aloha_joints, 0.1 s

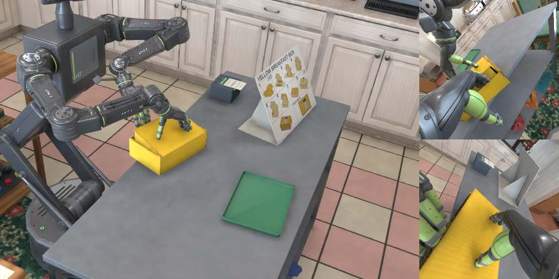R joints 81 34 -78 93 91 -61 -10, 504 -38 931, -3 1 -100, 38 92 0, 96, tips 15 -11 123, 22 107 124, 4 106 125, -12 107 121, -28 105 102. L joints 100 16 -106 135 42 -79 103, 338 -42 917, 11 -6 -99, -88 45 -13, 90, tips 15 6 125, 21 -99 125, 4 -98 125, -12 -99 121, -28 -99 105. Torso joints 375. Base. Camera 1173 -1336 1946, -30 76 -58, 90 42 8
[1.746, 0.275, -1.855, 2.363, 0.733, -1.385, 1.794, 0.93, 0.015, 0.006, 0.125, 0.021, -0.099, 0.125, 0.004, -0.098, 0.125, -0.012, -0.099, 0.121, -0.028, -0.099, 0.105, 1.413, 0.586, -1.365, 1.623, 1.580, -1.066, -0.182, 1.00, 0.015, -0.011, 0.123, 0.022, 0.107, 0.124, 0.004, 0.106, 0.125, -0.012, 0.107, 0.121, -0.028, 0.105, 0.102, 0.375, 0.000, 0.000, 0.000]

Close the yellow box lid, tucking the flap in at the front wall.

[1.748, 0.276, -1.853, 2.359, 0.733, -1.383, 1.790, 0.97, 0.015, 0.006, 0.125, 0.021, -0.099, 0.126, 0.004, -0.106, 0.124, -0.013, -0.100, 0.121, -0.028, -0.100, 0.105, 1.401, 0.592, -1.366, 1.630, 1.574, -1.048, -0.180, 0.90, 0.020, -0.004, 0.125, 0.021, 0.107, 0.124, 0.004, 0.107, 0.126, -0.013, 0.107, 0.122, -0.028, 0.104, 0.102, 0.375, 0.000, 0.000, 0.000]
